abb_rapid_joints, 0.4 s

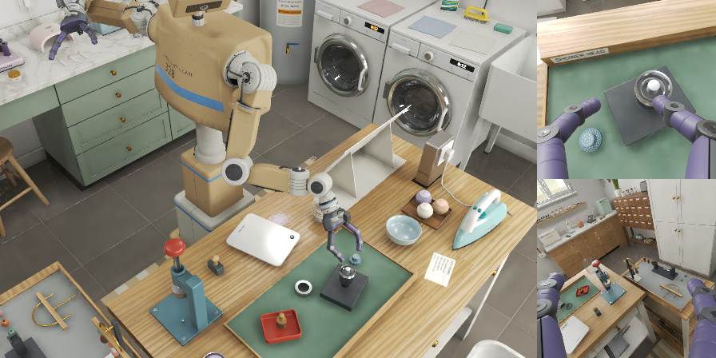R joints 66 72 -14 139 -56 12 -131, 359 -185 619, 56 79 -27, 71 -62 -33, 126, tips 0 -74 146, 0 74 147. L joints 28 2 120 107 -12 -62 52, 33 708 136, 9 68 -73, 99 -16 -3, 55, tips 0 36 146, 0 -35 147. Torso joints 713. Base. Camera 971 1247 1392, -53 -51 -67, -70 71 2
T_ROB_R: MoveAbsJ [65.9,71.7,-14.2,139.3,-56.2,12.4,-130.8], vmax, fine, tool0;
T_ROB_R: g_MoveTo 126.1;
T_ROB_R: Set_thumb [0.0,-74.4,146.1];
T_ROB_R: Set_index [0.0,73.6,146.7];
T_ROB_L: MoveAbsJ [27.9,2.0,119.8,107.4,-11.9,-62.3,52.3], vmax, fine, tool0;
T_ROB_L: g_MoveTo 54.8;
T_ROB_L: Set_thumb [0.0,36.0,146.0];
T_ROB_L: Set_index [0.0,-35.4,146.6];
Set_torso [713.4];
Set_base [0.0,0.0,0.0];

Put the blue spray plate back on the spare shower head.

T_ROB_R: MoveAbsJ [65.6,71.7,-14.2,139.3,-56.0,12.4,-130.9], vmax, fine, tool0;
T_ROB_L: MoveAbsJ [23.7,-0.7,133.6,102.7,-27.1,-52.2,65.5], vmax, fine, tool0;
T_ROB_L: g_MoveTo 57.6;
T_ROB_L: Set_thumb [0.0,37.3,145.9];
T_ROB_L: Set_index [0.0,-37.5,146.4];
Set_base [-0.1,-0.1,0.0];
